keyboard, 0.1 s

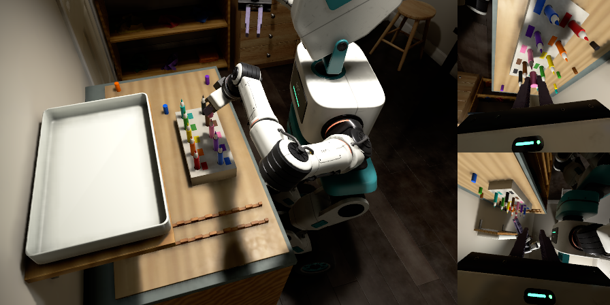R 93 660 1132, -8 37 -92, 100 0 -8, 31. L -58 737 792, -41 82 40, -70 0 -72, 18. Base. Camera 929, 0 77 64, 100 0 0

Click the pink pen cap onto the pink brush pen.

L> x18
